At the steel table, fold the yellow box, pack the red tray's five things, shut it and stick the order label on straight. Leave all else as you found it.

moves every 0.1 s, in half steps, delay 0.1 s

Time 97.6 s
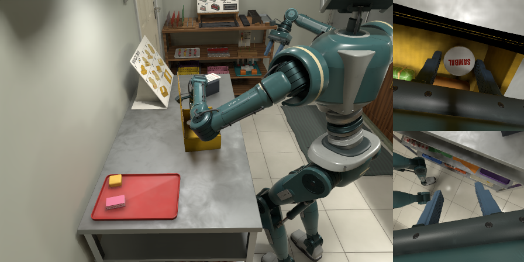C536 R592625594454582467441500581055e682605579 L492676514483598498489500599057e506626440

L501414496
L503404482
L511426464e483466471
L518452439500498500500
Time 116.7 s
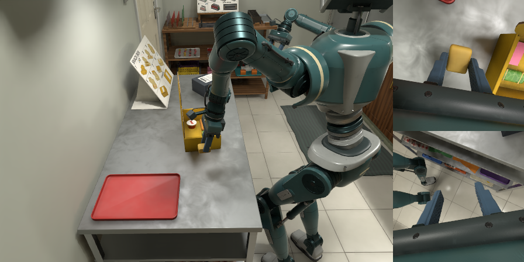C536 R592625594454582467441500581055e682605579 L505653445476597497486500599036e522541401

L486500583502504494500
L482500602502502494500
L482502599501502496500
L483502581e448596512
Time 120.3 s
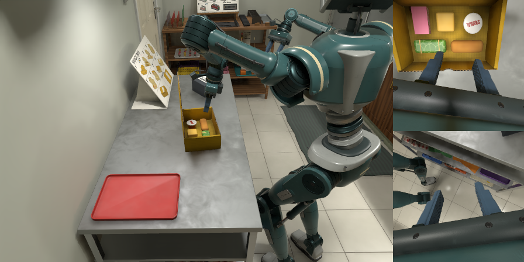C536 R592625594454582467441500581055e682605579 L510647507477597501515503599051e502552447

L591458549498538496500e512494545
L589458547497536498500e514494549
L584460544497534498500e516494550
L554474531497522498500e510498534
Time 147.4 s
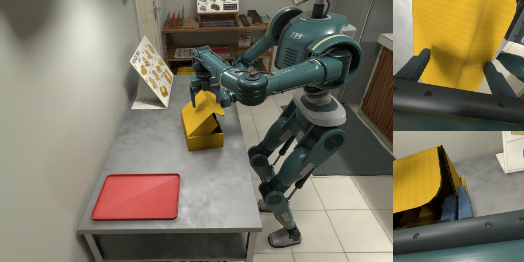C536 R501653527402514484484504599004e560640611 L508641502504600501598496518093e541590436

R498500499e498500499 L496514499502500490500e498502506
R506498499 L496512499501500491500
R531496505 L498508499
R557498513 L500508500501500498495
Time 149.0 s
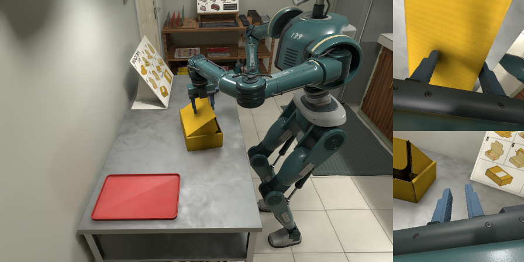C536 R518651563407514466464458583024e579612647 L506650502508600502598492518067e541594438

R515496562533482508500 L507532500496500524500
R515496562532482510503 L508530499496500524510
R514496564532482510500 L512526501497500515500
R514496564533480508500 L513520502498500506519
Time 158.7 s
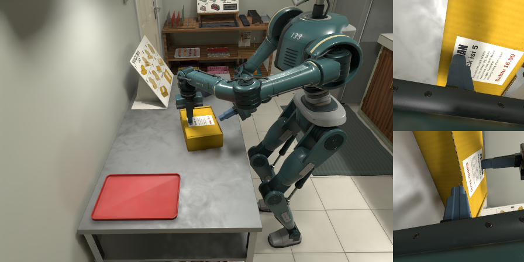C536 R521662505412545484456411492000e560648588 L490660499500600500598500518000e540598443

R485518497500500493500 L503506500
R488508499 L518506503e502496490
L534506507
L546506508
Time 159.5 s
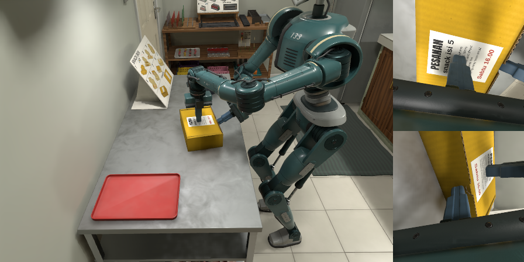C536 R519666504415550484451413491000e560648588 L500661501499600500598501518000e541598438

L546504508
L546504508
L541504507
L528504505
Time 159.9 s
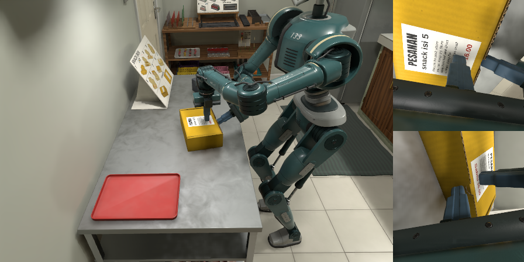C536 R519666504415550484451413491000e560648588 L509661502499600500598501518000e542599436

hold
R498500499
hold
R499496504500500500514 L501498498501500498514
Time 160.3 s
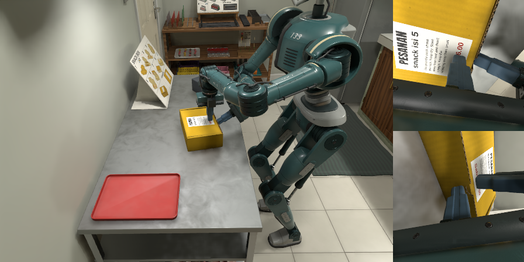C536 R519666504415550484451413491000e560648588 L512661503500600500598500518000e543599435

R507472532501500498506 L501472488501498498508e501478488
R513448562500502497510 L501442474500492500518
R506444579496504492500 L504438452500484500500
R489452585492508487529e498474572 L510454429500480500528
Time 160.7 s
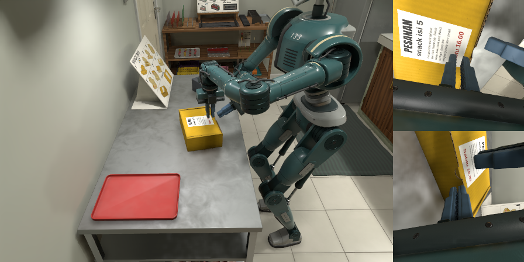C536 R521659513416551485449414492007e559647593 L512654499500600500598500522014e543596432

R470464589490512483500e498468577 L512468413500476500500
R457472590488516479531e502464577 L512472409498472499528
R449478591486518475500 L514472407498472499500
R446478591486518475532 L512472406500472500527
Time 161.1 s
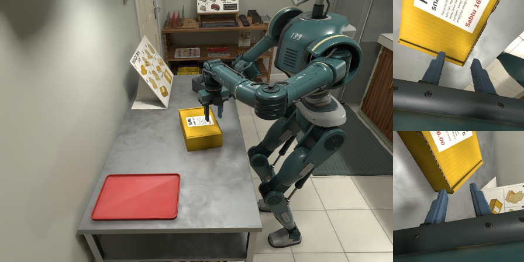C536 R514651531422561487438422504043e559641609 L515647481500600500592500540050e551592418

R449478591486518475500 L513476404500472500500
R448476593486518475533 L513474404498472499527
R446478591486516475500 L515474405498474499500
R450480585487516476500 L513476414498474499500
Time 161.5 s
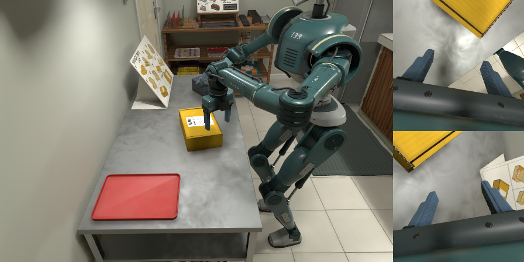C536 R502646551433573489426436521079e562632623 L518641461500600500582500557086e564589404

R471486553491510484500 L509486445500484500500
R489494519 L502494480500494500500
L500500497
hold
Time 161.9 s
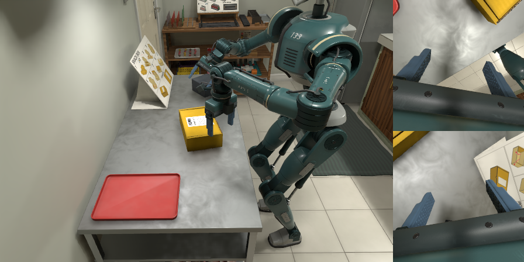C536 R497644560440579488422444529090e563626630 L520638452500600500576500565091e573588398

hold
hold
R500502500
R501502498
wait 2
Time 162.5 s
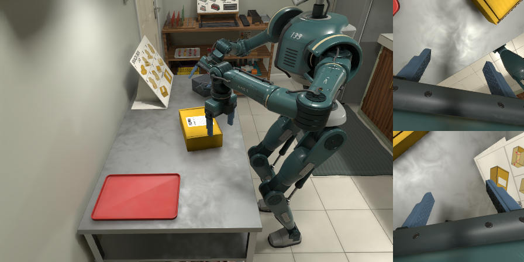C536 R497644560439579489422444529090e563626630 L520638452500600500576500565091e572588398

hold
hold
hold
hold
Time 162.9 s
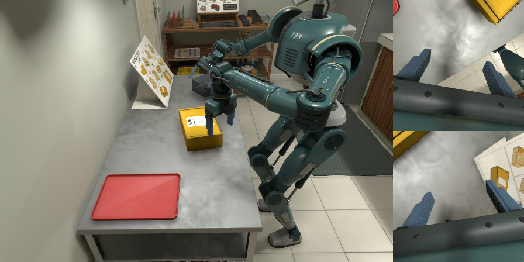C536 R497644560439579489422444529090e563626630 L520638452500600500576500565091e572588398

hold
hold
hold
hold
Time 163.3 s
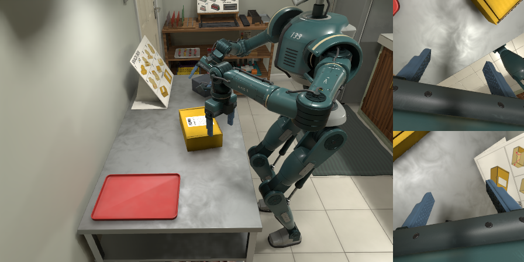C536 R497644560439579489422444529090e563626630 L520638452500600500576500565091e572588398

done
